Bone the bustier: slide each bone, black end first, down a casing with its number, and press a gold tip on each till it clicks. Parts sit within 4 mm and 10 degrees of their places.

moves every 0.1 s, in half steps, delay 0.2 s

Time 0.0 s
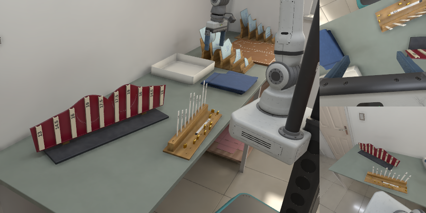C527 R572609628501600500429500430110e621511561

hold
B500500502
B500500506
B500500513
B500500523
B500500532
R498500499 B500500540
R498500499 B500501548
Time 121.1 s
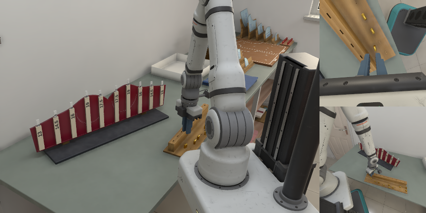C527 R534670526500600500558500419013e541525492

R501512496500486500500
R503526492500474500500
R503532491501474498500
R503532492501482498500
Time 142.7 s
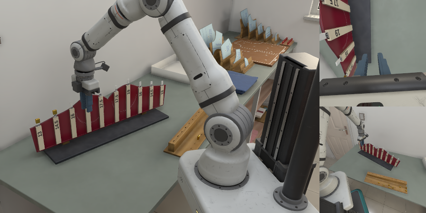C527 R439641515500600500573500432022e502530473

R606526530501494498500
R608526530501494498500
R606526530501492498500
R607526528501492498500
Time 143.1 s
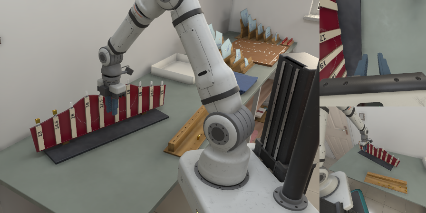C527 R462647521500600500577500436022e512525476

R607528528501492498500
R606528530500492500500
R608526530500494500500
R608526530501494498500
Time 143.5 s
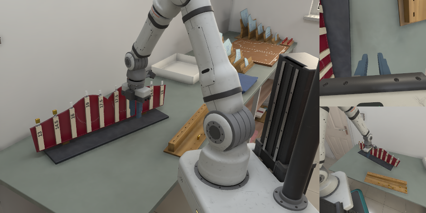C527 R485653527500600500580500441022e521524480

R606526530501492498500
R606528530501492498500
R607528528501492498500
R607528528503492499500
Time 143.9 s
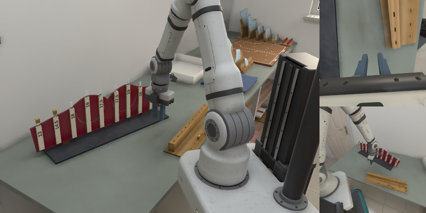C527 R507659533500600500583500445022e530524486

R606528530501492498500
R606526530501494498500
R597524526501494498500
R584520522500494500500
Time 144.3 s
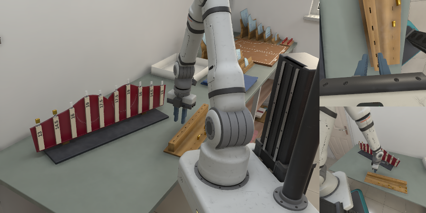C527 R530665538500600500587500450022e540526494

R556514516
R530508511501498498500
R511504504
hold
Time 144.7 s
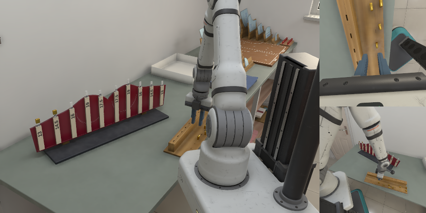C527 R547669543499600500588501453022e549529499

hold
hold
R501520496500502500500
R505540493
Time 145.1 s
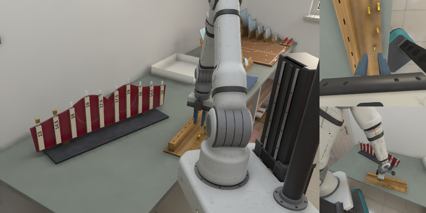C527 R549670544500600500589500454022e550530500

R506548494500502500500
R505542498
R503536497
R501532498
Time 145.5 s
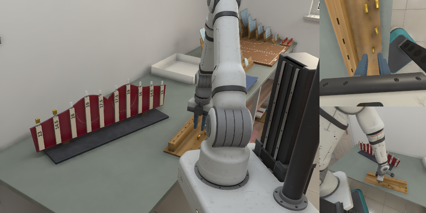C527 R550677543500600500588500453022e550534505

R500530500
R500528500
R500518500
hold
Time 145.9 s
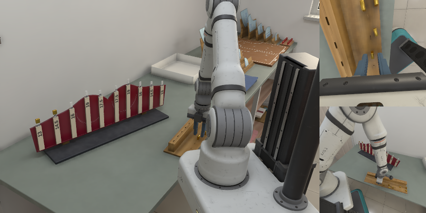C527 R550684542500600500588500453022e551538510

hold
R501500498500502500478
hold
R500500500500500500500
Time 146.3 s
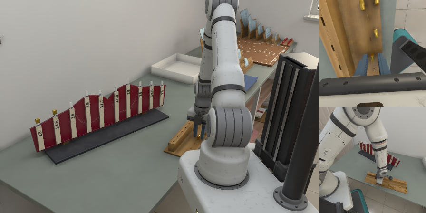C527 R550686542500600500588500453022e550540512

hold
hold
hold
hold
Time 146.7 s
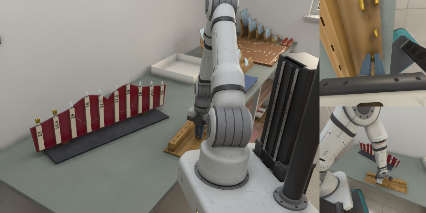C527 R550686542500600500588500452007e551540512

hold
R500472500
R496444499
R477422494500502500500
R455416490500504500500
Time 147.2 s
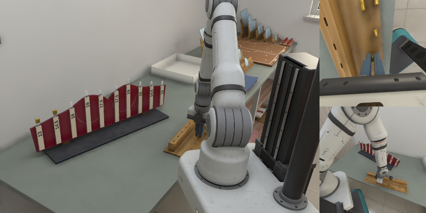C527 R550682543500600500588500452006e551539510

R427430484500504500500
R408450478499506502500
R396462475497508501500
R394462477499508502500
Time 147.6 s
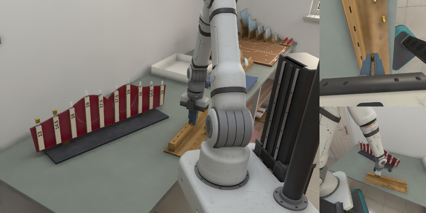C527 R539667540500600501586500450006e546528497

R394462477500508500500
R396464475499508502500
R396464477499508502500
R396464477499508502500
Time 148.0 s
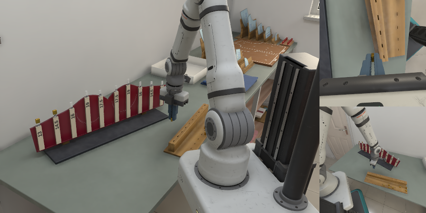C527 R517659535501600501583500445006e535524488

R396464477499508502500
R396464475499508502500
R396464475499508502500
R396464475500506500500
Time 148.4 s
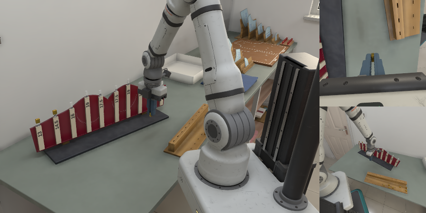C527 R495651530500600500580500440006e527522481

R396464475498506499500
R396464475497508501500
R396464475499508502500
R396464475499508502500
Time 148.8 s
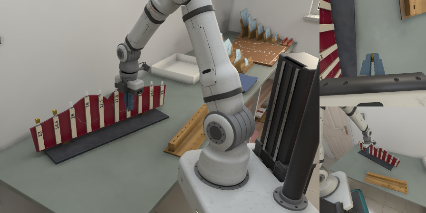C527 R473644525501600500577499436006e520522476

R396464475499508502500
R396464477499508502500
R397464480500508500500
R397468486500508500500
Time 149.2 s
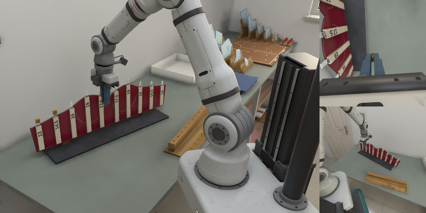C527 R451636520500600500572500431006e512524473

R406476502499506502500
R420486516499506502500
R439494527499506502500
R456498529500504500500
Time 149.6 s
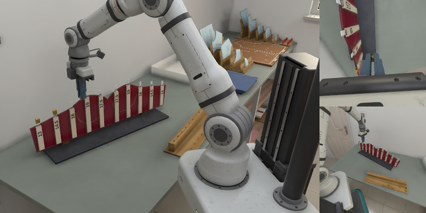C527 R430630519500600500569500427006e501530473

R475500521
hold
hold
hold
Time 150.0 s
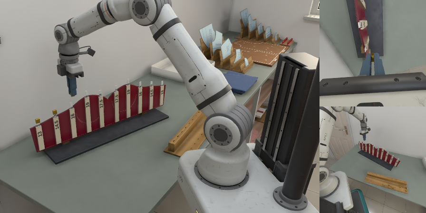C527 R422629524501600500567500426006e494537477

R490510511
R482520521
R482528521
R486530514
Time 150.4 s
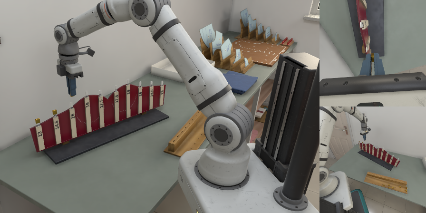C527 R420630525500600500567500426006e493538477

R494528506
R499524504
R502522501
R500518500
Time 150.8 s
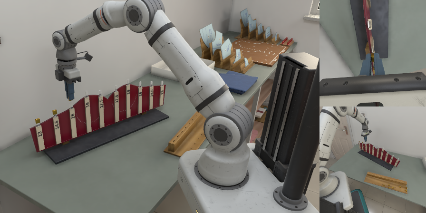C527 R418636527500600500567500426006e490543480

R500510500
hold
hold
hold
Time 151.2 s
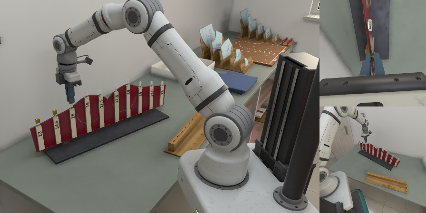C527 R418639528500600500567500426006e489544481

R501508498
R501518498
R500524500
R500524500500502500500
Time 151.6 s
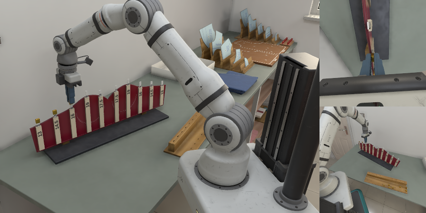C527 R418640528500600500567500426006e489544481

R500518500
hold
hold
R501514498498500499510
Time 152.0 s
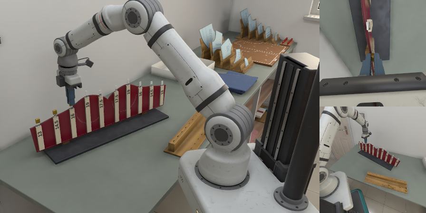C527 R418642528499600501566501425006e488545481

R501508498498500499509
R500506500
R499494502
R502494501
R500496500
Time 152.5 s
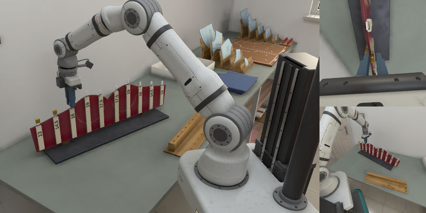C527 R418643527500600500566500425015e488545482

R500496500
R500492500500500500509
R500472500
R506452496
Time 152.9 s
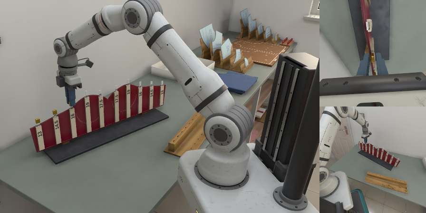C527 R418642527500600500566500425015e488545481

R529450479500498500500
R558466463500494500500
R584490473500492500500
R601510492500492500500
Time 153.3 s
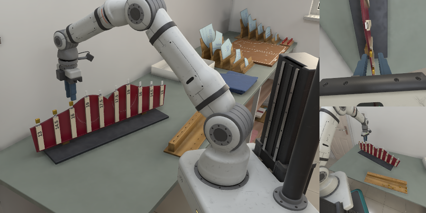C527 R420634526500600500567500425024e492540479

R608524513501492498500
R606528523501490498500
R603530526500492500500
R602530528500492500500
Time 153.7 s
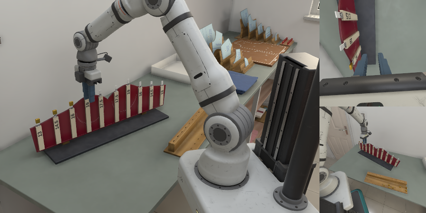C527 R440635523500600500571500430024e504530475

R604530529501492498500
R604530529501492498500
R604530529501492498500
R604528529500492500500
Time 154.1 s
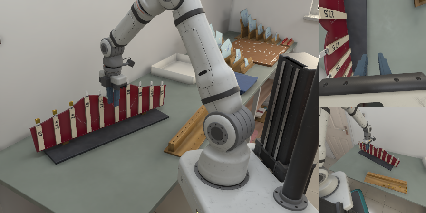C527 R462642529500600500575500434024e514526478

R604530529500492500500
R604530529501492498500
R604530529501492498500
R605530527501492498500
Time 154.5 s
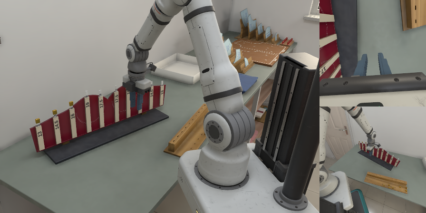C527 R485648535499600500579501439024e522524482

R605530527501492498500
R604530529501492498500
R604530529500492500500
R604530529500492500500
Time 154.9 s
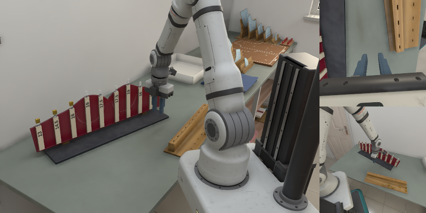C527 R507655540500600500583500444024e531524487

R604530529501492498500
R603530526501492498500
R602530528501492498500
R602528528501494498500
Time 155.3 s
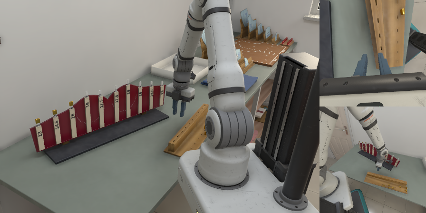C527 R529661546500600499586500449024e540527495

R595526526503494499500
R580524520503494499500
R554516515501496498500
R529508508
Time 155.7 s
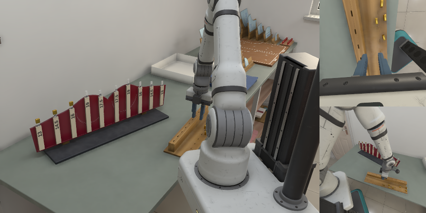C527 R550667552500600500589500453024e551531502

R511502504500498500500
hold
R500500500
hold
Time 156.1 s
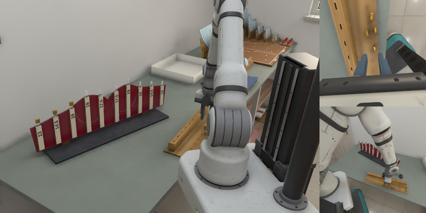C527 R558670554500600500590500456024e555533504

hold
hold
R503520497
R505540493
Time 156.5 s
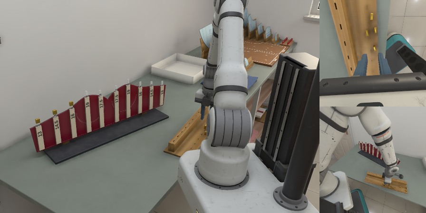C527 R558670554500600500590500456024e556533504

R505548493500498500500
R504542495
R501538496
R501534498
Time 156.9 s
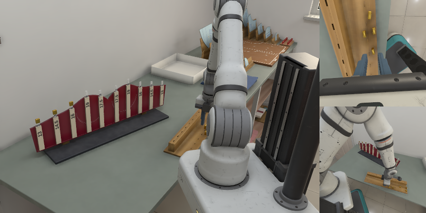C527 R559678553500600500590500457024e556537508

R500530500
R500528500
R500516500
R500506500
